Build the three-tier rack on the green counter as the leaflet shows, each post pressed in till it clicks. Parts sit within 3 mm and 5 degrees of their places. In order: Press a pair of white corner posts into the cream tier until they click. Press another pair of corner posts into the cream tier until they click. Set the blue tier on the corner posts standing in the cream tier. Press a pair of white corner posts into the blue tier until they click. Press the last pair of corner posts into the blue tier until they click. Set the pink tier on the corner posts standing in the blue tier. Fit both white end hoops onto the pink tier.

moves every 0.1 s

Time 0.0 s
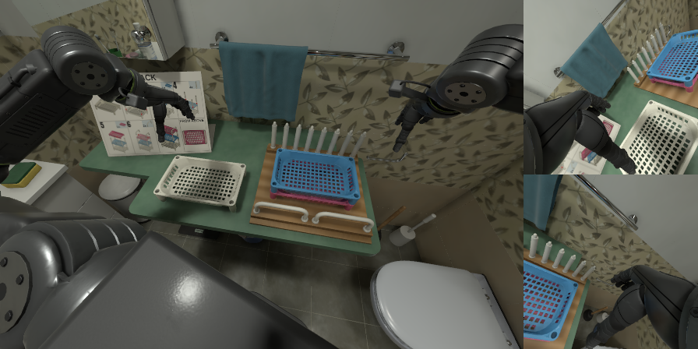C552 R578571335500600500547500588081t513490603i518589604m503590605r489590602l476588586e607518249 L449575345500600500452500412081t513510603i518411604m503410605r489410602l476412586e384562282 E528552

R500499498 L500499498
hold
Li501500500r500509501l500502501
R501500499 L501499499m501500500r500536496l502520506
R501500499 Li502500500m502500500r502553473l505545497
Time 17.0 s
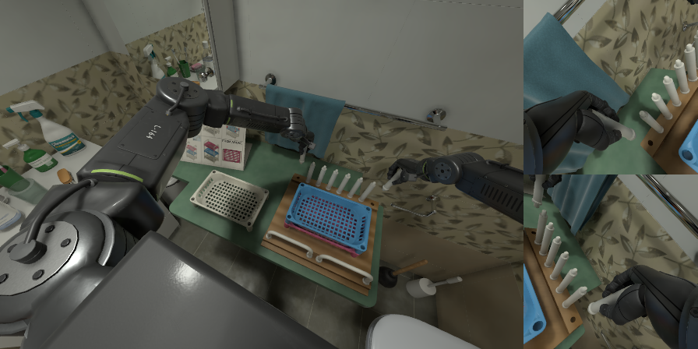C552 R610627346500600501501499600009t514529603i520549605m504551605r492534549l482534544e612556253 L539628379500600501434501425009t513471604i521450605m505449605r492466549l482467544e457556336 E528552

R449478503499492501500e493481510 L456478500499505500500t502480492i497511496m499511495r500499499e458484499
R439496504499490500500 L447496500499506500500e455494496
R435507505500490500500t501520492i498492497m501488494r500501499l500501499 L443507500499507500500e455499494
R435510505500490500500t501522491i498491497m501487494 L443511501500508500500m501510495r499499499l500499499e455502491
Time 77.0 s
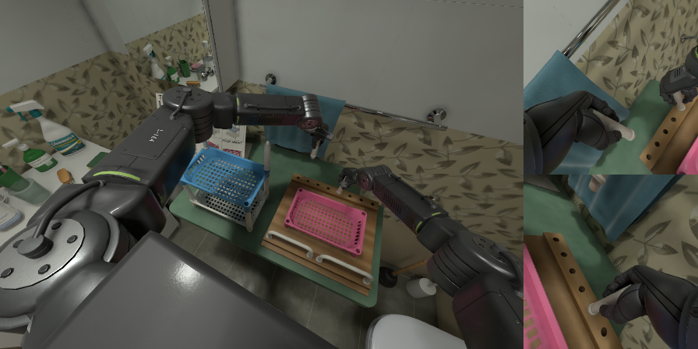C552 R582658360500600500502500600010t513528604i520550605m505552605r492534554l482533548e587586267 L549619376500600500434500425010t512472604i520449605m506449605r491464547l482465543e462561335 E528552

R500487498t502523490i498488495m500488495l501500498
R500475498t501518493i498491497m500490496r500500498
R499458498r500500498l501500498e521479496
R499446498t501521491i498490496m499489495r500500498l500500498e523473498
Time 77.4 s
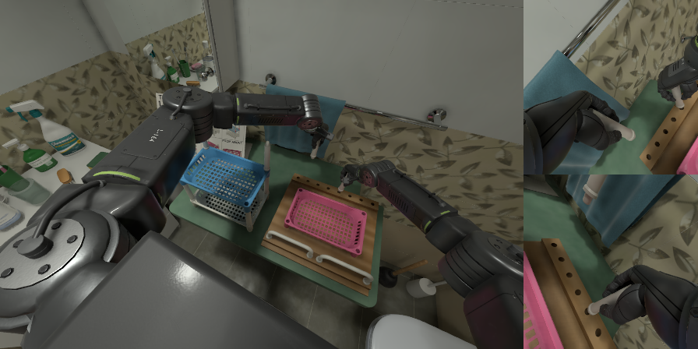C552 R582651360500600500502500600010t513528604i520550605m505552605r492533551l483533546e591583265 L549619376500600500434500425010t512472604i520449605m506449605r491464547l482465543e462561335 E528552

R499437498t502522491i498488496r500500498e523469497
R499434498t502524489i498488495m500488494r500500498l500500498e519469497 L498497498
R496432497499499500500t502523490r500501498e515470498 L495491498500501500500
R492433495499497501500i498489496m500488495l500501499e513468498 L490483497500502500500
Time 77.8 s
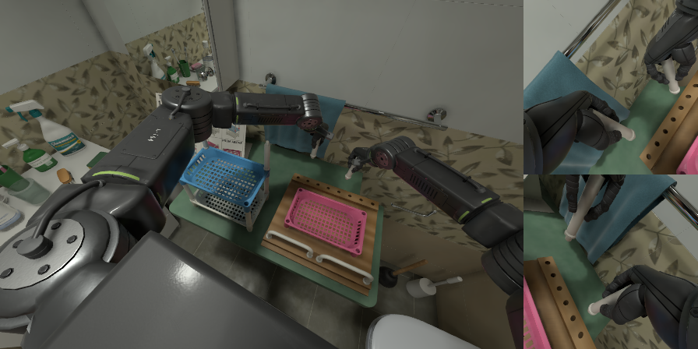C552 R581628360500600501502499600009t513529604i520549605m505552605r492534549l482533544e599572264 L548618376500600500434500425010t512472604i520449605m506449605r491464547l482465543e461560336 E528552

R485434492499495501500t502522491i498490496m499489495 L482471495500504500500
R480436490500492500500 L474460492500506500500m499507497
R475439488500491500500t501520491r500501499l500501499 L469451491500507500500
R473441488499490500500t501519492i498491496e501485501 L466446490500508500500e463474498
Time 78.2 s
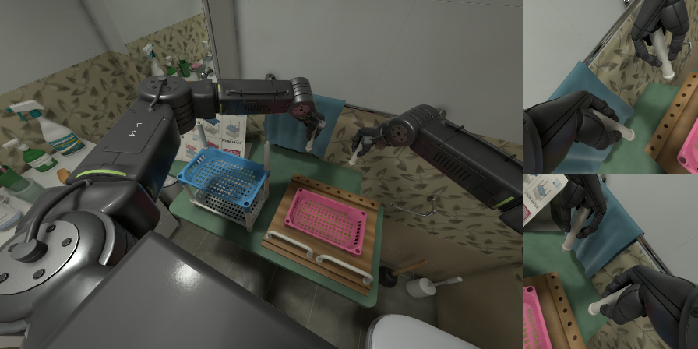C552 R576606357500600501494499600009t513529604i520549605m504552605r492535548l482534543e603562262 L541606374500600500430500429010t512472604i520449605m505450605r491464547l482465543e451555336 E528552

R472442487499489500500m500490496e500475503 L465443490500508500500
R471443487499489500500t502521492r499501499e498470505 L464443490499508501500
R470444487500489501500t502523490i498489496m500488495 L463444489499509501500i498513495
R468448485500489501500 L460447488499509501500
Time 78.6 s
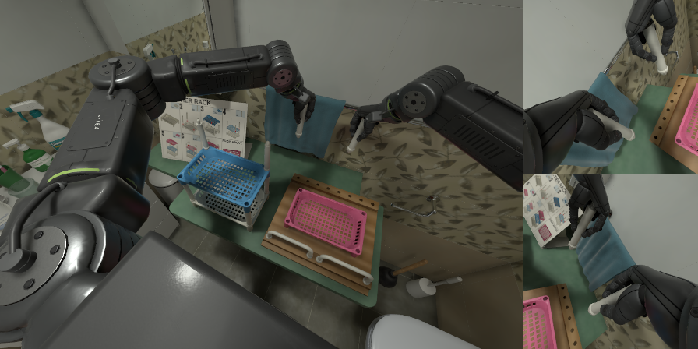C552 R566587353500600500482500598009t512529604i520549605m504552605r491536547l482535543e604552263 L529587371500600500423500436010t512472604i520450605m505450605r491464547l482465543e438546334 E528552

R463456483500488501500 L453456487499509500500
R457467481499488500500 L446467485499509500500
R452480479499489500500t502521491i498490496m500489495 L440480484499509500500
R449491478499490500500e490491508 L436490483500509501500
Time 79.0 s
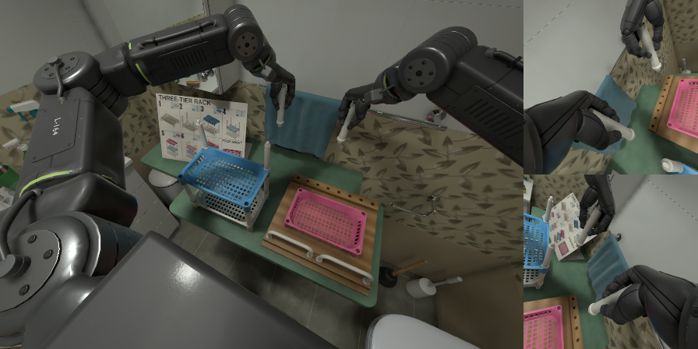C552 R552574347500600500468500595009t512529604i520549605m504552605r491536547l482535543e602547265 L511574367501600500417501445010t512472604i521450605m505450605r491464547l482465543e422544328 E528552

R449497477500491500500t502520492i498491496e490494508 L435497483500508501500
R449499477500491500500m501490495 L435499482499508501500
R450499477500491501500t501519492 L436499482499508501500t504481493i497512495
R450499477500490501500t501520492 L436499482499509501500
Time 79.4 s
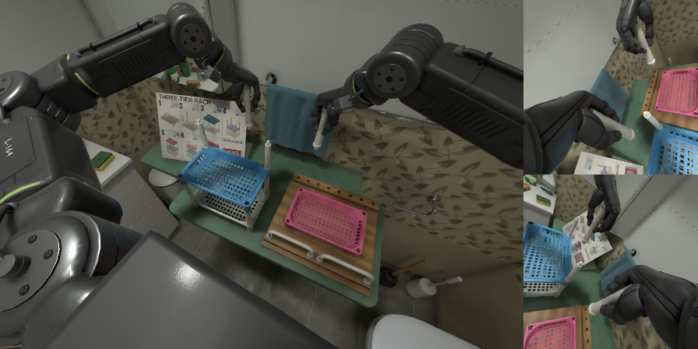C552 R534573340500600500458500591010t512528604i520549605m506552605r491536547l482535543e598544268 L488573361500600501412501453010t512472604i521450605m505450605r491464547l482465543e404547315 E528552

R450499477500490501500t502521491i498490496m499489495e483491512 L436499482499509500500
R450499477500491500500t503523490i498489496m499488495e482484511 L435500482499509500500
R449499476500491500500e478485513 L435500482499508501500t503481493m500506498
R449499476500491500500e474491515 L434500482499508501500
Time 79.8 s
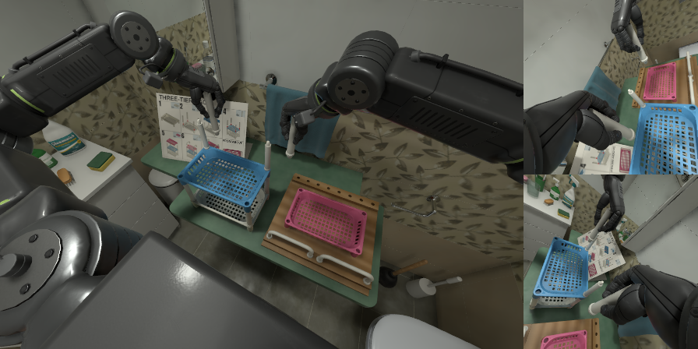C552 R516573332500600500448500585010t512528604i520549605m506552605r491536547l482535543e592541273 L466573355501600500407501463010t513472604i521450605m505450605r491464547l482465543e391550300 E528552

R450499477499491501500e473495515 L435499482499508501500
R451501477500491501500 L436501482499508500500
R452508478500491501500t503521491i498490496 L439508483500508500500e484501461
R457519480500492501500e481502510 L444519485500507501500t503482494m500505498e487492462
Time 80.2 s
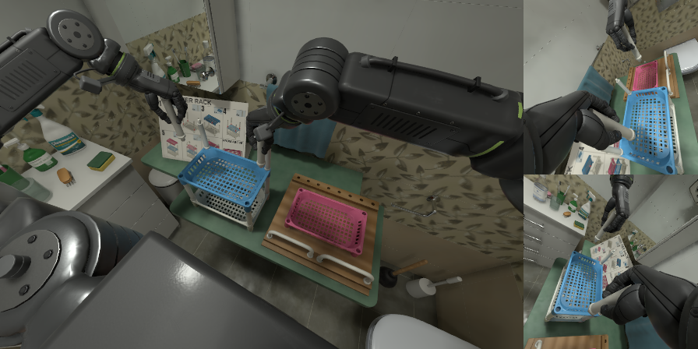C552 R498574325500600500439500579010t512528604i520549605m506552605r491536547l482535543e582539278 L443574350501600500404501472010t512472604i521450605m505450605r491464547l482465543e384553285 E528552

R470535485500494500500e481517511 L460535489500505501500t503483494i497511496e492485470
R484549491e490528508 L478548493e496487480
R495556496t503520492i498491497m499489495e497539505 L493555497m500504498
R500556498e499540503 L499555498t503484494e499498497
